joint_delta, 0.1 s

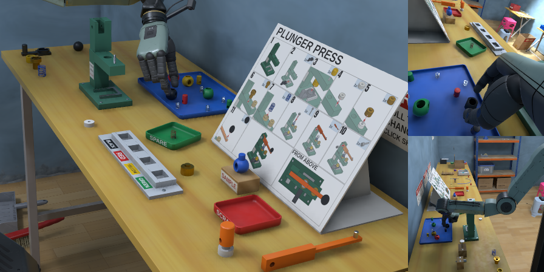R joints 36 25 65 -41 -92 123, 451 -463 45, 15 -30 -94, -90 -44 0, 23, tips 20 27 148, 20 85 150, 8 52 89, -13 48 80. Torso joints 732. Camera -740 -1565 623, 71 58 -40, 65 -75 6

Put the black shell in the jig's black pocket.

R499504471499520519499t500500500i500500500m500500500r500500500
